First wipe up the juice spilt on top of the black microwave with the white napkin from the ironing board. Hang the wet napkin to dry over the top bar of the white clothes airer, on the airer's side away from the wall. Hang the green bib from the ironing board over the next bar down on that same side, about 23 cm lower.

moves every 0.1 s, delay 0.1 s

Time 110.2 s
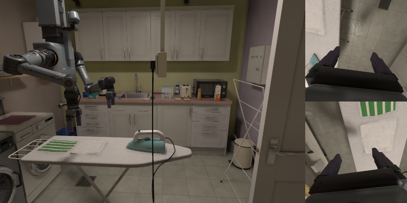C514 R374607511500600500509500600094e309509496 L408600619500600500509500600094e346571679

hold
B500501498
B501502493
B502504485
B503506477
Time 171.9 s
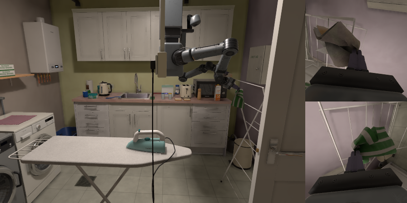C514 R682564622588548506452588496002e623483552 L691537703593536503536407502003e589552768

hold
R501502500 L504500495500501502500
R503504500e501507497 L510499489500503505500
R506507498500501499500e501512496 L517499480500504509500
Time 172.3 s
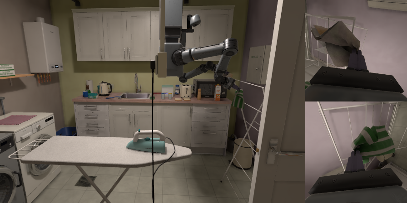C514 R683565623588548506452588496002e623484551 L694537701592539501539408501003e590558760

R508511498500502499500e503511501 L523500474501505512500
R512514498500502499500 L527501473501506513500
R514517499500502499500e506508508 L528501476500506513500
R515520499500503498500e507515508 L529503483500504512500
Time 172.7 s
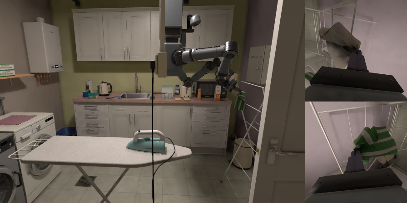C514 R688571621589546503454589498002e625489553 L705538690582556494556417496003e599562727

R515522498500503498500 L529504490501502511500
R516522498500503498500 L529504496501500510500
R517521498500503498500 L529505497501500509500
R516522498500503499500 L526508499501500508500
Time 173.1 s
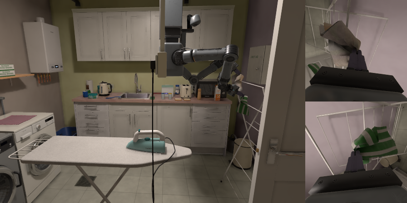C514 R695581620590544498456590500002e629494559 L718540686572569493569428494003e610551717

R516522498500503499500 L522510499501500508500
R515520497500503498500 L516514499500500507500
R514518498500503498500 L512517500500500505500
R511515499500503499500e505511512 L509518500500500505500
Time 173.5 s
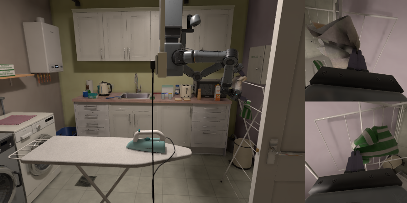C514 R702590619591541494459591502002e632501566 L726546685564576494576435493003e615544715

R508512499 L507516500501500504500
R506508499500501500500 L505512499501500503500
R503506498500501500500 L503508500500500502500
R502503500 L502504500
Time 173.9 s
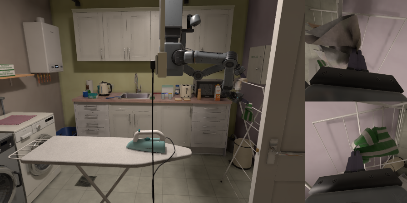C514 R705594618591541492459591504002e632503569 L728552685560580494579439492003e617541715

hold
hold
hold
L500500500500500501537
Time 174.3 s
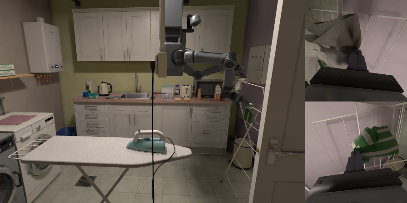C514 R705595619591541492459591504002e633504569 L728552685560580494579439493003e617541715

L500499500
L500497499
L500497500
L500497500
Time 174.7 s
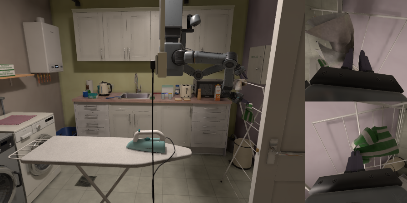C514 R705595619591541492459591504002e633504569 L728551685560580494580440493035e617540715

L500497500
L500496500
L500496500500499500500
hold
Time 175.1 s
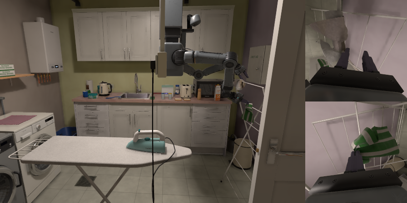C514 R705595619591541492459591504002e633504569 L728550685560580495580440493040e618540714

L500499500
hold
hold
R505501500 L499497500
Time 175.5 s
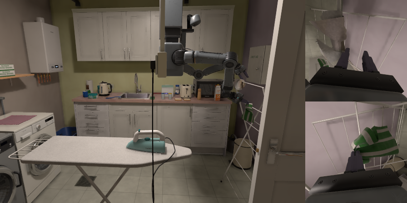C514 R705595619591541492459591504002e633504569 L728550685560580495580440493040e618540714

R511502499e499506498 L497494500
R520504499e498512496 L495490501500500499500
R528506498e498517499 L492487501500501498500
R533507498500500501500e497519499 L491483501500501498500
